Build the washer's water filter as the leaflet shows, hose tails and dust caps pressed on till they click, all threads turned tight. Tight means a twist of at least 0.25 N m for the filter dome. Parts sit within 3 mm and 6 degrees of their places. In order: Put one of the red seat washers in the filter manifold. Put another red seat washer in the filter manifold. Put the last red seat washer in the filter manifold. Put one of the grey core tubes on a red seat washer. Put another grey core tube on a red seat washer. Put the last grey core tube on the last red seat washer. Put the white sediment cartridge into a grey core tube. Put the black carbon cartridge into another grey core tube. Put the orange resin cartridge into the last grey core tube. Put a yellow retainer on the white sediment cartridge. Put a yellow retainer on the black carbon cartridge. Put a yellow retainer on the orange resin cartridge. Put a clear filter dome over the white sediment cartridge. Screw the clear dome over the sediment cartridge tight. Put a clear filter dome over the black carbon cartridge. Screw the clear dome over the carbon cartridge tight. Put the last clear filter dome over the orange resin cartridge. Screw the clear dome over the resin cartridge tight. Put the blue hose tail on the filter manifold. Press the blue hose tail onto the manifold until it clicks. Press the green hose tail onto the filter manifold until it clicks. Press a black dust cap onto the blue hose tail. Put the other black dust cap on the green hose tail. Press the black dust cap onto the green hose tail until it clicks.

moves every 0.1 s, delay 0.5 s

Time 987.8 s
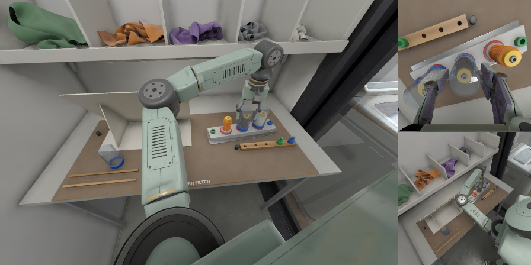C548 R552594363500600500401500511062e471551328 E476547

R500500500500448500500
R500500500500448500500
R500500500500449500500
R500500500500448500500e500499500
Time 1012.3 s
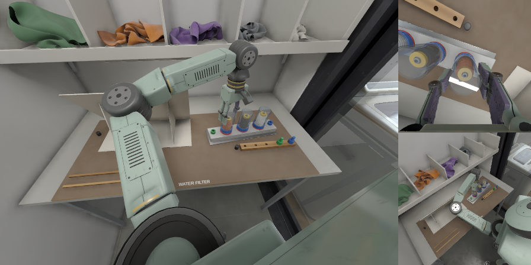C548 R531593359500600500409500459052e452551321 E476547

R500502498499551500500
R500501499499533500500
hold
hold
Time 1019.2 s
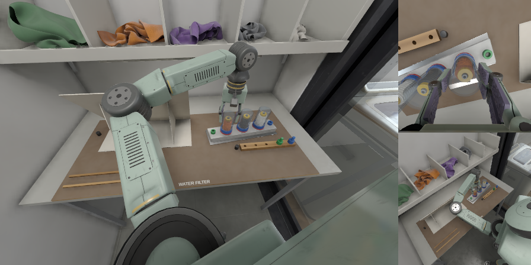C548 R531594359500600500404500529052e452551321 E476547

hold
hold
R500501499500499500510
R500501499500495500500
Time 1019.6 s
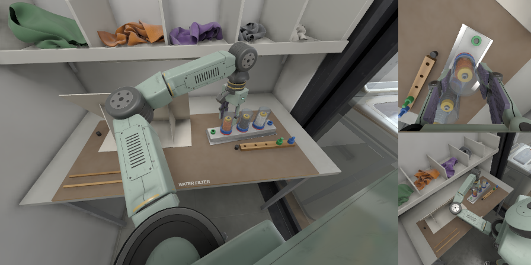C548 R531594359500600500441500581052e452555322 E476547

R500501499500478500500
R500500500500459500500
R500500500500450500500
R500500501500448500500
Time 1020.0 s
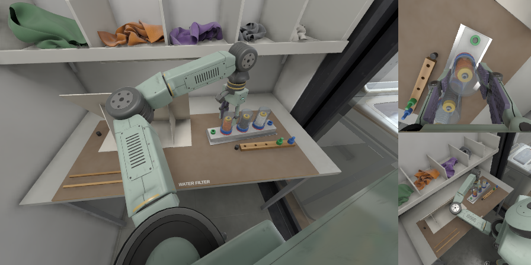C548 R531594359500600500443500582052e452555322 E476547

R500500501500448500500e500484494
R500500500500447500500
R500499500500447500500
R500500500500448500500
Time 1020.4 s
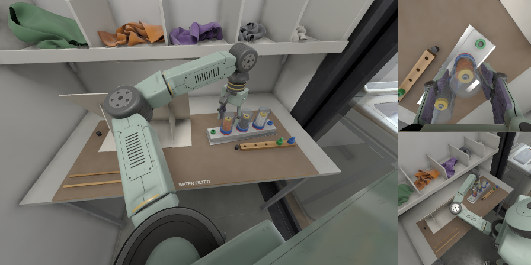C548 R532595359500600500420500560063e452553321 E476547

R500500500500448500500
R500500500500449500500e499499499
R500499500500448499500
R500501500500448500500e498502500
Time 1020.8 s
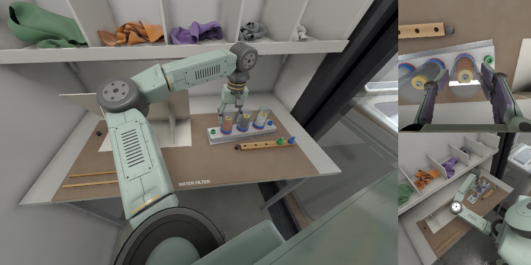C548 R532594359500600500401500487063e452546319 E476547

R500500500500448500500e500502501
R500500499500447500500e500500500
R500500500500447500500e500502501
R500500500500448500500
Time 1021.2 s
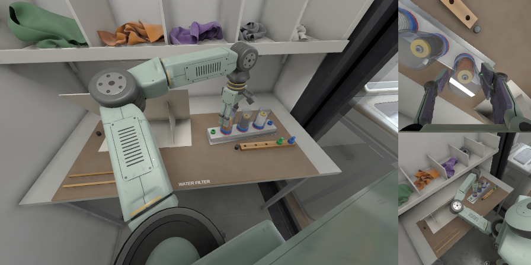C548 R531594359499600500438500422063e452542318 E476547

R500500500500448500500e500500500
R500500500500447501500e500502501
R500500500500447500500e500502501
R500500500500448500500e500503501
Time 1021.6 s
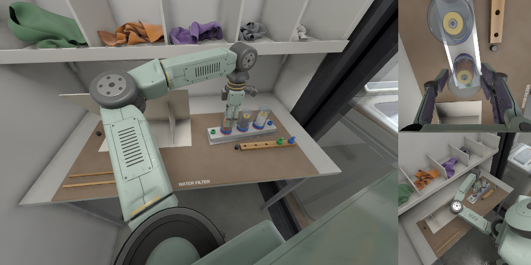C548 R531594359500600500511500401063e452542317 E476547

R500500500500448500500
R500500500500448500500e500499500
R500499500500448500500e500502501
R500500500500448500500
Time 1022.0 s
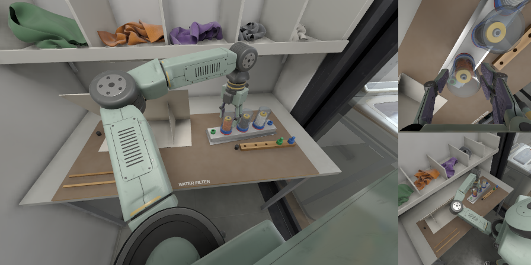C548 R532594359500600500577500436063e452542318 E476547

R500501500500449500500e500500500
R500500500500452500485e500502501
R500501500500467500500
R500500500500484500500
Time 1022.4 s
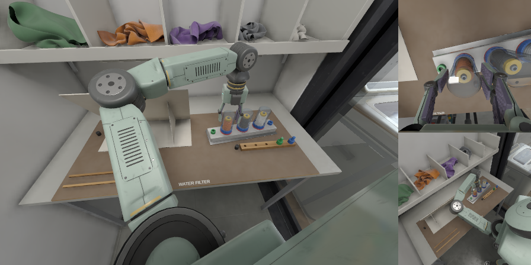C548 R531594359500600500600500508063e452542317 E476547

hold
R500500500500499500500
hold
R500500500500500500494
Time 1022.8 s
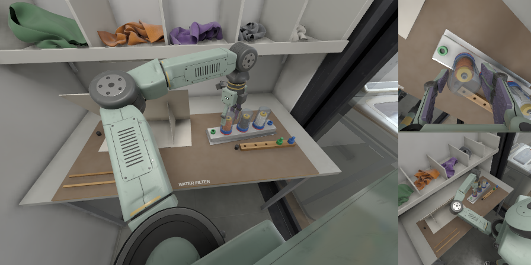C548 R532594359500600500567500574062e452542317 E476547

hold
hold
R500502500500507500500
R500504500500517500500
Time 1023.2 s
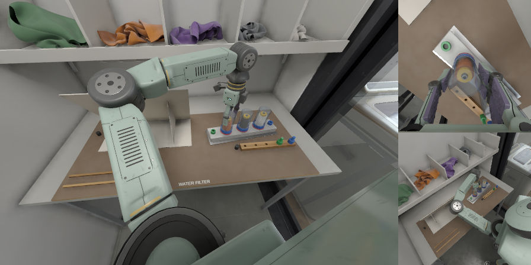C548 R531594359500600500556500583053e452541317 E476547

R500505500500533500500
R500505500500548500500
R500505500500555500500e499520508
R500505500500556500500
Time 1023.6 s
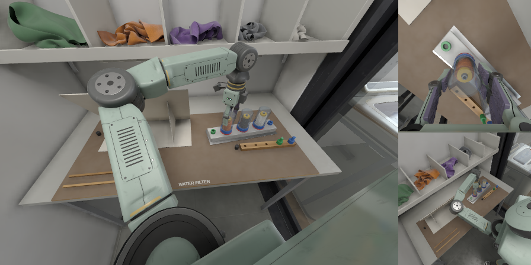C548 R531594359500600500556500583052e452541317 E476547

R500505500500556500500
R501505501500555500500
R501504501500556500500e500507502
R501504500500555500500e500501500
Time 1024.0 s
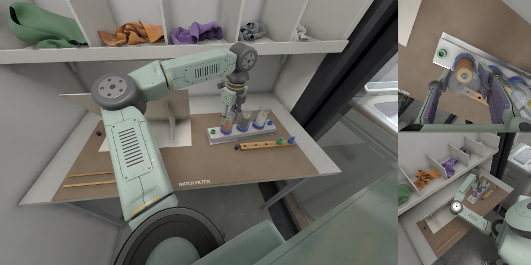C547 R531594359500600500586500551052e451544318 E476547

R501504500500556500500e501505502
R501504500500555500500e501508503
R501504500500557500500e501499500
R501504500500555500500e501499500
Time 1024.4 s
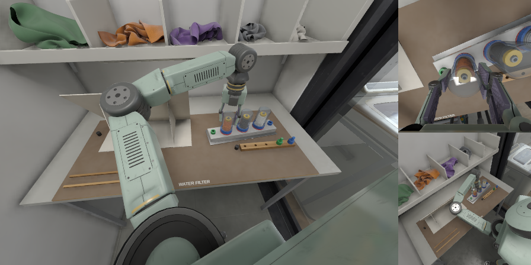C547 R531595359500600500596500471052e451551321 E476547

R501504500500557500500e500503501
R502504500500556500500e500499500
R502504500500555500500e500500500
R502504499500556500500e500504501
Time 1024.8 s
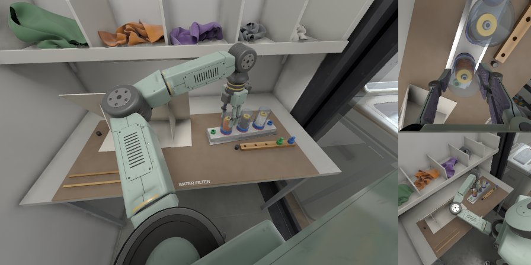C548 R531595359500600500544500410052e451553321 E476547

R501503499500556500500e500500500
R501503499500556500500
R501503499500556500500e500504501
R501503499500556500500e500496499
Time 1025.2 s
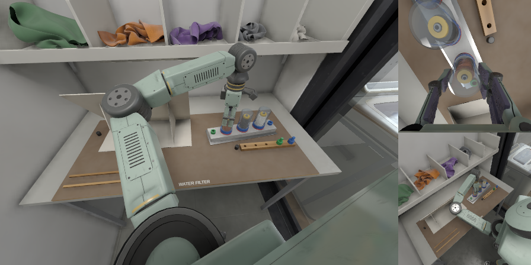C548 R531595359500600500465500406052e451552321 E476547

R501503499500555500500
R501503499500553500500
R501503499500542500500
R500503499500529500500
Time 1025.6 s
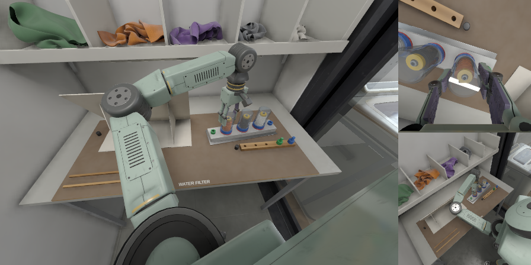C548 R531595359500600500408500461052e451552321 E476547

R500503499500522500500
R500503499500520500500
R500503499500513500500
hold
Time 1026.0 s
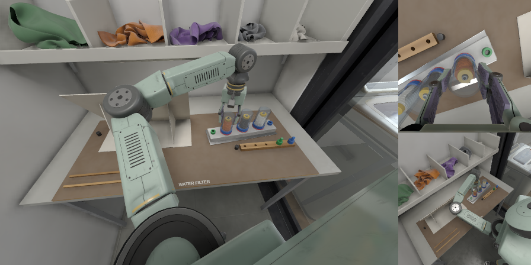C548 R531595359500600500408500539052e452553322 E476547

hold
R500503499500501500510
R500503499500497500500
R500503499500482500500
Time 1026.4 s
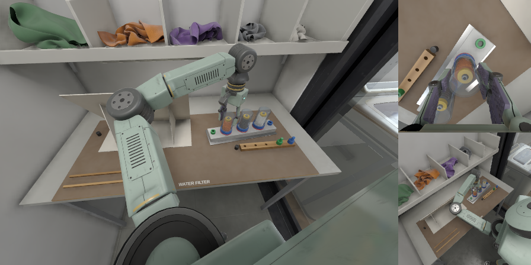C548 R531595359500600500428500570052e452556322 E476547

R500501500500467500500
R500499500500460500500
R500499500500461500485
R500500500500473500500
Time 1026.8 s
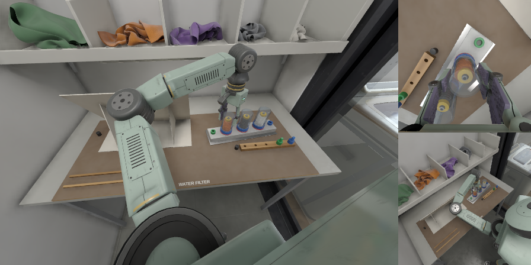C548 R531595359500600500430500572053e452556322 E476547

R500500500500487500500
hold
hold
hold
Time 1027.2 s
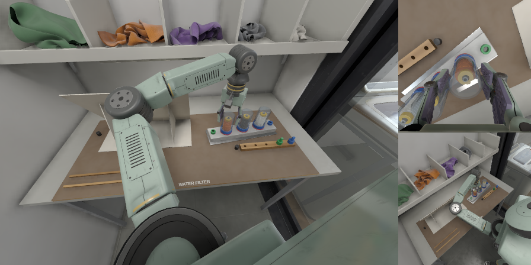C548 R532596359500600500408500538062e452554322 E476547

R500500500500500500494
hold
hold
R500501500500507500500
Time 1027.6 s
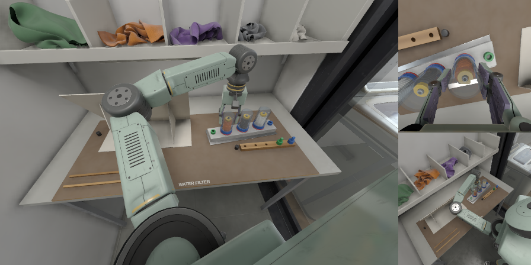C548 R531596359500600500401500513053e452552321 E476547

R500502500500513500500
R500502500500512500500
R500502499500508500500
hold
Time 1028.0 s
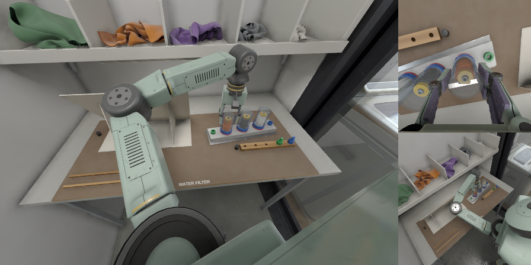C548 R531596359500600500401500513052e451552321 E476547

R500502500500504500500
hold
hold
R500502500499503500512
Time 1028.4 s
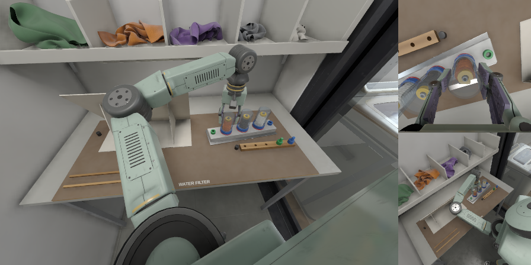C548 R531596359500600500403500523053e451552321 E476547

hold
R500501500500503500500
hold
hold
R500500500
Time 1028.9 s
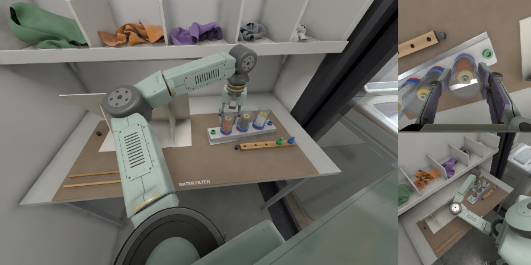C548 R531596359500600500403500525052e451553321 E476547

hold
hold
R500491500
R500481500
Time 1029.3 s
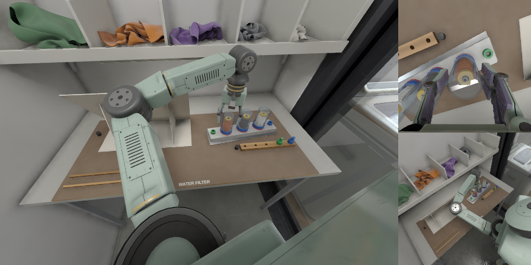C548 R531596359500600500404500527065e452553321 E476547

R501470500
R504463499501499499500
R518464496503493499500
R533471492506488499460
R544484490508485500460
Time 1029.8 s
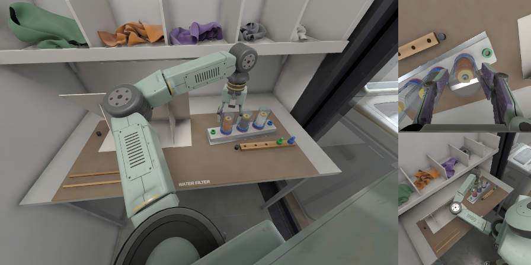C548 R531593359500600500404500527065e452552321 E476547

R546495490508483500460
R548505490508483500461
R549512490508483499500e539496508
R549518489508484500500e542506511
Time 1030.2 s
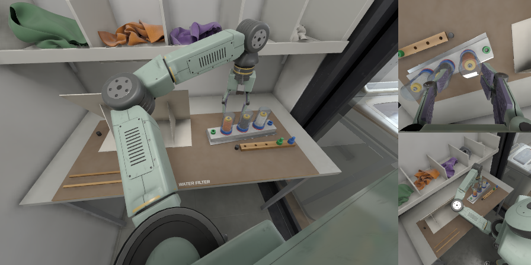C548 R537579358501600503402500521064e456545321 E476547

R548523489507484500500
R549525490507484500500
R549523490508484501500
R548520489508484502500
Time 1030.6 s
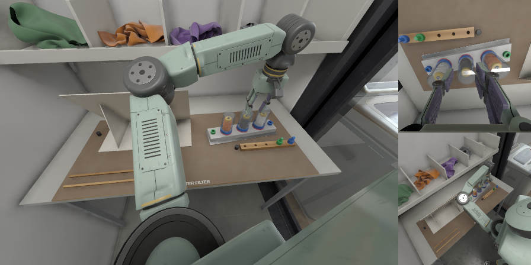C548 R557578353498599515400498496039e470537322 E476547

R549518489507484502500
R547517490506485502500
R540515491505487502500
R528511493504490502500
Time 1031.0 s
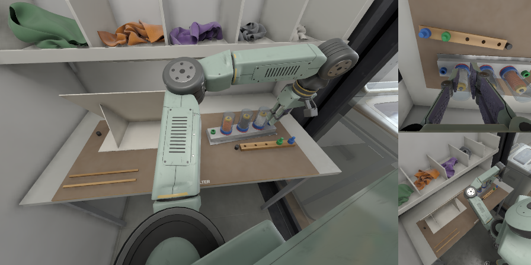C548 R578588349492597524404499472020e490538326 E476547

R517507496503494501500
R508503499
hold
hold
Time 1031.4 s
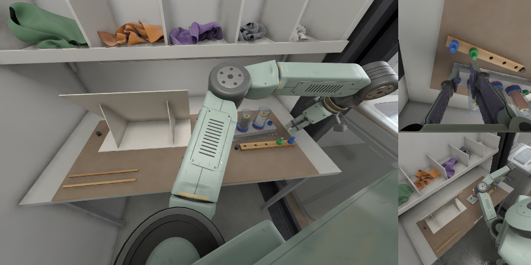C548 R598595344482593531413499451020e516540323 E476547

hold
hold
R500506500
R500513500
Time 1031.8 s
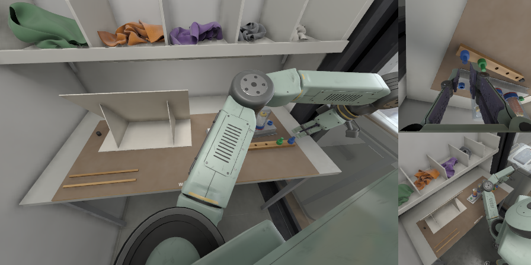C548 R605598342478592532417500444020e528543319 E476547

R500520501
R500522500
R500518500
R500512500500500500480
R500506500
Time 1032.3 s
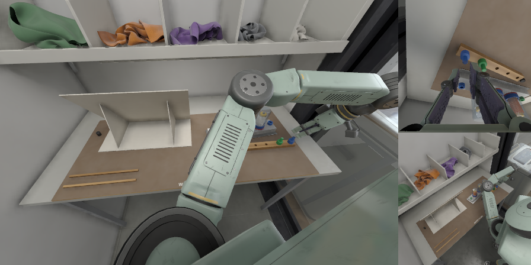C548 R605598343478592532417500444021e528543319 E476547

R500502500
hold
hold
R500493500
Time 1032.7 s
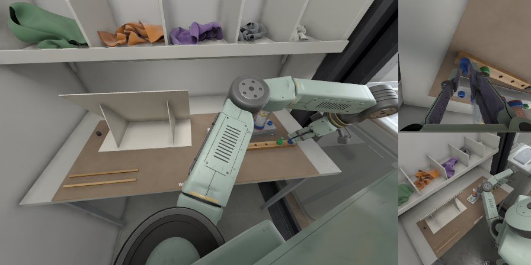C548 R605607343478592532417500444020e528547321 E476547

R499485501
R496476507
R491473516
R485475528500499500500
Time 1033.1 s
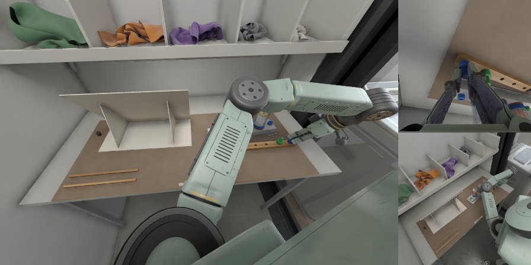C548 R605608343478592532417500444011e528547321 E476547

R480483537
R477489542
R478494541
R480499537
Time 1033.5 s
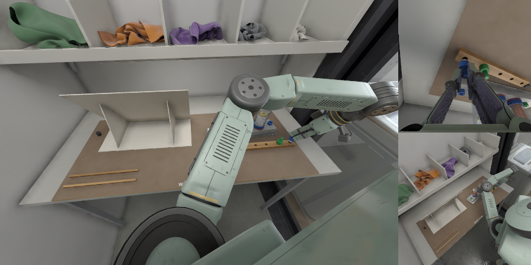C548 R604603344478592532417500445010e527545321 E476547

R483504531
R487505521
R492504513
R497502506
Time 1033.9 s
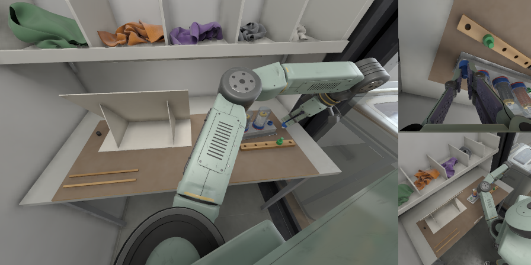C548 R596594358478592531417499444010e521542322 E476547

R499501502
hold
hold
hold
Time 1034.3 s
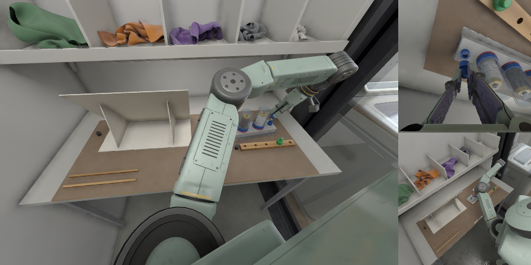C548 R589595372478592532417500444010e516543324 E476547

R503502494
R505504490
R505507491
R502509496
R501510499
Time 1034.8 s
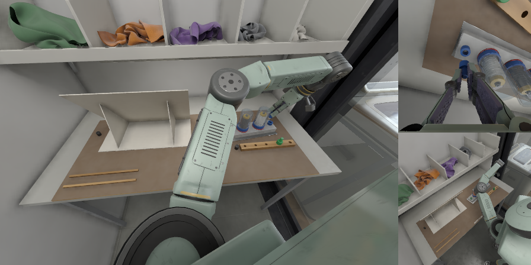C548 R588596373478592532417500444010e516544324 E476547

R500510501
R499510501
R499513501
R499516502
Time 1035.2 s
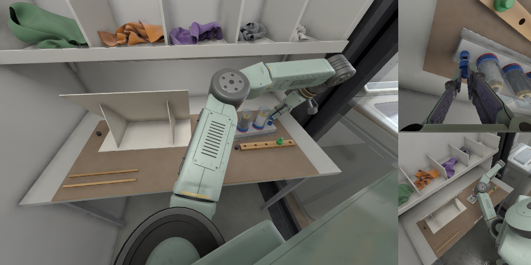C548 R589597370478592532417500444010e516544324 E476547

R499516502
R499517502
hold
hold
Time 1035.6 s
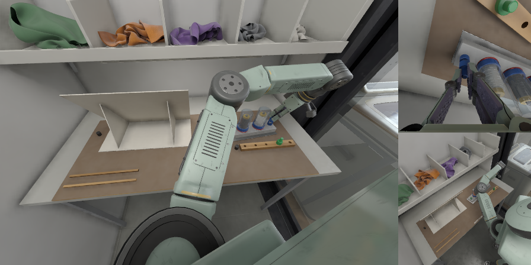C547 R590600370478592533417500444010e516545325 E476547

R499512502
R499508501
R500505500
R500502500
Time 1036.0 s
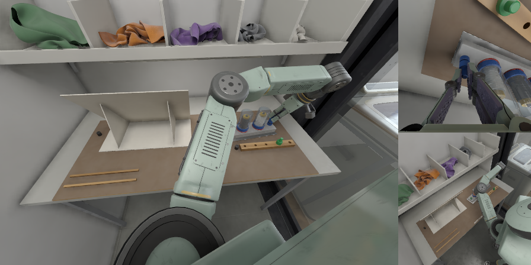C547 R590601370478592533417501444010e516546326 E476547

R500501500
hold
hold
R500501499500500500512
hold
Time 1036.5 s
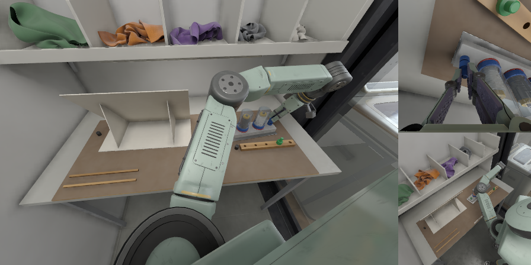C547 R589601370478592533417500444010e516546325 E476547

hold
hold
hold
hold
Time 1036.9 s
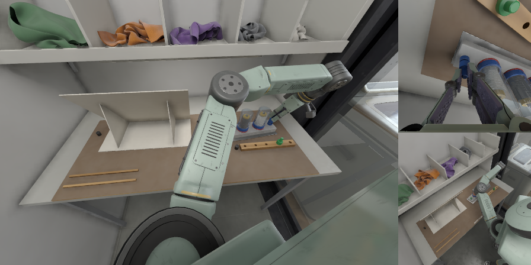C548 R589601370478592532417500444010e516546325 E476547

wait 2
R500491500
R501482500
R507478498499498499500
R514480495499494497500
R524487491500489496500
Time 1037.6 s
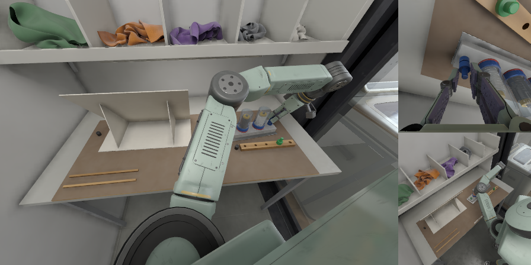C548 R589601370478592532417500444022e516546325 E476547

R530496487500485495497
R531503486499483495497
R528505487500482495497
R523505487500482495500
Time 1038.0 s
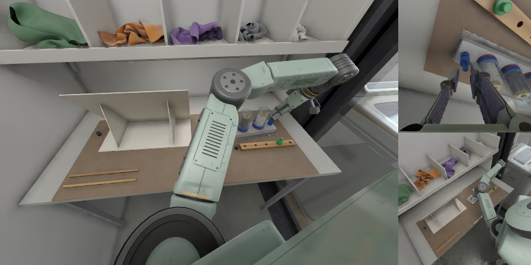C548 R591595369478592532418500443022e518543324 E476547

R517505488500482495500
R509505490500481497500
R502504492500481498500
R496503492500482498500
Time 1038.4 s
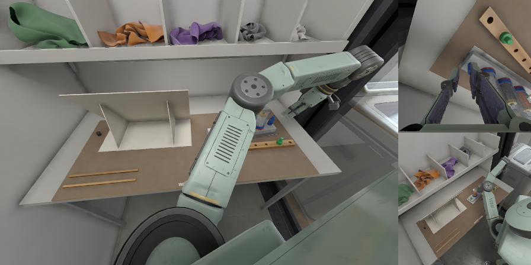C548 R602592365479594526431505427019e530545319 E476547

R490502493499482498500
R485501495498482499500
R483500496498482499500
R482500497498481499500
